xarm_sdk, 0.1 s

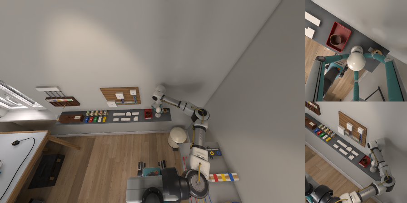R 637 -94 117, -5 2 -100, 1 -100 -2, 53, tips 0 -32 198, 28 17 199, -29 18 199. Base. Camera 63 -10 1059, 59 -2 -81, -5 -100 0
arm.set_servo_cartesian([637.3, -94.2, 116.9, -178.8, 2.9, 0.8])
arm.set_gripper_position(259)
arm.move_thumb(0.0, -31.8, 198.2)
arm.move_index(28.0, 17.2, 199.0)
arm.move_middle(-29.4, 17.7, 199.2)
base.move(0.0, 0.0, 0.0)

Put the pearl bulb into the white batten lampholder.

arm.set_servo_cartesian([637.6, -94.2, 116.6, -178.8, 3.0, 1.5])
arm.set_gripper_position(249)
arm.move_thumb(0.0, -32.8, 198.2)
arm.move_index(28.6, 17.2, 199.5)
arm.move_middle(-30.0, 17.7, 199.7)
base.move(0.0, -0.2, 0.0)
